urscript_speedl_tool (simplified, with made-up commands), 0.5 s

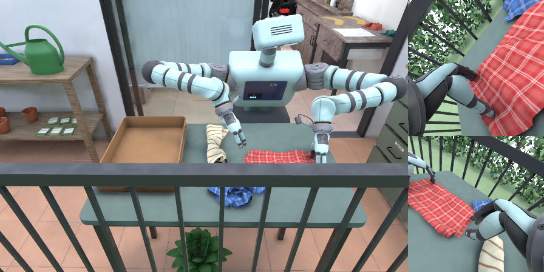R 122 565 738, 37 93 5, 13 0 -99, 22, tips 12 22 105, 18 57 105, 3 57 105. L 380 634 681, -1 100 -7, 12 7 99, 78, tips 12 9 104, 18 -82 105, 3 -82 105. Base. Camera 1468, -1 59 81, 100 2 0

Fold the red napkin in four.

right: speedl(in_tool([0.000, 0.000, 0.000, 0.00, 0.00, 0.00]), a=5)
right: rq_move(185)
right: set_thumb([0.000, 0.000, 0.000])
right: set_index([0.000, 0.000, 0.000])
right: set_middle([0.000, 0.000, 0.000])
left: speedl(in_tool([0.001, -0.007, 0.002, -0.01, 0.00, 0.00]), a=5)
left: rq_move(0)
left: set_thumb([0.002, 0.007, -0.003])
left: set_index([0.000, -0.008, -0.002])
left: set_middle([0.000, -0.007, 0.000])
set_base([0.000, 0.000, 0.000])
